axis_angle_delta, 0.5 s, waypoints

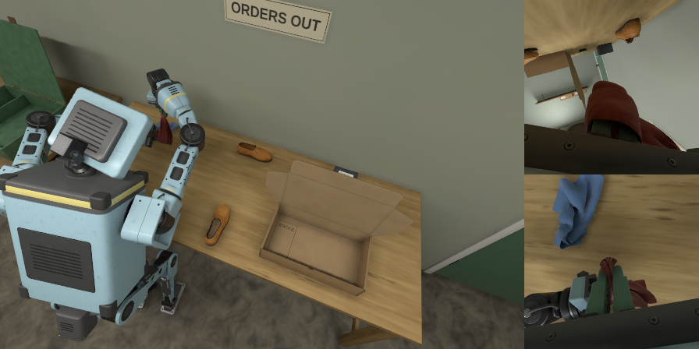R 614 -39 241, 6 16 -99, 11 -98 -15, 6. L 537 -71 155, 11 -98 -15, 88 3 47, 4. Base. Camera -269 -641 1071, 60 6 -79, 19 -98 6

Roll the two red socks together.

right position: 0.0 -0.1 -0.3; rotation: -0.42 0.85 -0.30 1.7; gripper: 0.2
left position: -0.2 -0.2 0.0; rotation: -0.20 -0.87 -0.44 1.6; gripper: 0.0
